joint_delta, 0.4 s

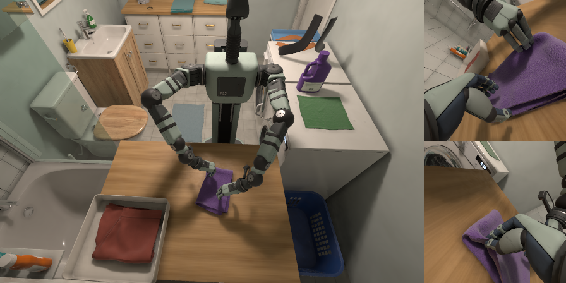R joints 108 32 38 94 7 -29 -104, 487 -103 866, 0 7 -100, 2 100 7, 0, tips 13 31 105, 18 42 105, 4 41 105, -11 38 103. L joints 91 7 56 49 17 -39 -98, 610 -21 873, 1 -10 -99, -17 98 -10, 48, tips 13 -9 105, 17 -70 105, 4 -69 105, -11 -71 103. Torso joints 740. Base. Camera 974 -80 1821, -58 -1 -81, -2 100 0

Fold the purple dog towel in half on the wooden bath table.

Rt507544470i496473483m501487492r500500500 L499493497490500494500501t500500499i500501500m500500500r500500500 B500500500
